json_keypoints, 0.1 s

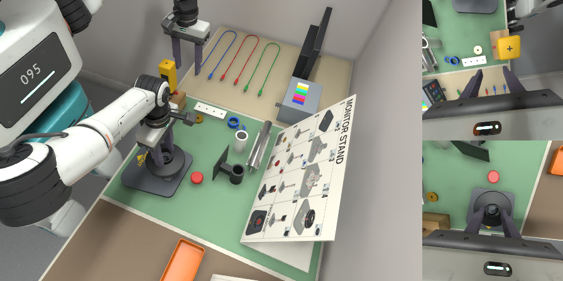R 367 79 102, 0 0 -100, -8 -100 0, 48. L 320 380 178, 0 0 -100, -100 6 0, 60. Base. Camera 607 -271 770, -16 55 -82, 94 33 4
{"right": {"points": [366.9, 79.7, 222.5, 369.9, 113.2, 102.4, 364.8, 45.7, 102.6]}, "left": {"points": [320.1, 380.5, 297.9, 280.2, 382.6, 177.9, 359.9, 377.6, 177.9]}, "base": [0.0, 0.0, 0.000]}

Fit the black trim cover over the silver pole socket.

{"right": {"points": [361.6, 81.1, 202.5, 364.1, 109.9, 82.5, 359.7, 52.1, 82.5]}, "left": {"points": [320.1, 380.3, 297.9, 280.3, 382.6, 177.8, 360.0, 377.6, 177.9]}}
